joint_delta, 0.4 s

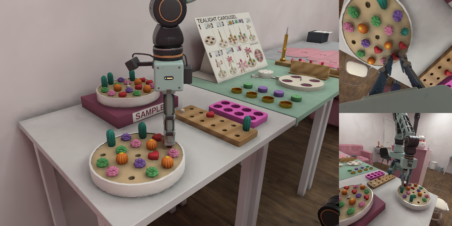R joints -27 49 24 90 -24 46 10, 430 378 64, -1 1 -100, 76 -65 -1, 23. Torso joints 333. Camera 3 754 377, 68 -60 -41, -67 -74 -2

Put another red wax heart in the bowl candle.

R497507496500497493503515
